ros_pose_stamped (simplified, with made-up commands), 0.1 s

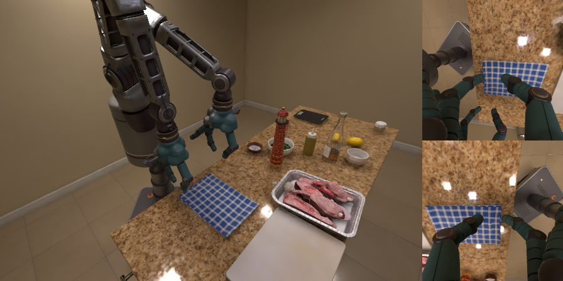R 271 -482 1040, 2 -1 -100, -71 71 -2, 50, tips 0 -41 232, 37 164 207, 0 38 235, -37 164 206. L 463 -347 1109, -9 8 -99, 71 -70 -12, 45, tips 0 38 232, 37 -164 206, 0 -35 234, -37 -159 211. Camera 466 -1155 1679, -4 84 -53, 100 1 -6
right_pose: {position: {x: 0.2709, y: -0.4816, z: 1.0398}, orientation: {x: -0.384, y: 0.923, z: -0.007, w: 0.006}}
right_gripper: {position: 0.0500}
right_thumb: {thumb_x: 0.0000, thumb_y: -0.0406, thumb_z: 0.2319}
right_index: {index_x: 0.0368, index_y: 0.1643, index_z: 0.2066}
right_middle: {middle_x: 0.0000, middle_y: 0.0378, middle_z: 0.2346}
right_ring: {ring_x: -0.0368, ring_y: 0.1644, ring_z: 0.2065}
left_pose: {position: {x: 0.4632, y: -0.3471, z: 1.1087}, orientation: {x: -0.921, y: -0.385, z: 0.024, w: 0.052}}
left_gripper: {position: 0.0452}
left_thumb: {thumb_x: 0.0000, thumb_y: 0.0382, thumb_z: 0.2318}
left_index: {index_x: 0.0368, index_y: -0.1643, index_z: 0.2064}
left_middle: {middle_x: 0.0000, middle_y: -0.0353, middle_z: 0.2345}
left_ring: {ring_x: -0.0368, ring_y: -0.1594, ring_z: 0.2109}

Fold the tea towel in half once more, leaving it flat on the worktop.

right_pose: {position: {x: 0.2657, y: -0.4766, z: 1.0357}, orientation: {x: -0.383, y: 0.924, z: -0.003, w: 0.000}}
right_gripper: {position: 0.0502}
right_thumb: {thumb_x: 0.0000, thumb_y: -0.0405, thumb_z: 0.2319}
right_index: {index_x: 0.0369, index_y: 0.1646, index_z: 0.2064}
right_middle: {middle_x: 0.0000, middle_y: 0.0377, middle_z: 0.2345}
right_ring: {ring_x: -0.0369, ring_y: 0.1643, ring_z: 0.2066}
left_pose: {position: {x: 0.4607, y: -0.3446, z: 1.1095}, orientation: {x: -0.921, y: -0.385, z: 0.026, w: 0.061}}
left_gripper: {position: 0.0459}
left_thumb: {thumb_x: 0.0000, thumb_y: 0.0391, thumb_z: 0.2317}
left_index: {index_x: 0.0369, index_y: -0.1637, index_z: 0.2063}
left_middle: {middle_x: 0.0000, middle_y: -0.0359, middle_z: 0.2347}
left_ring: {ring_x: -0.0369, ring_y: -0.1651, ring_z: 0.2053}
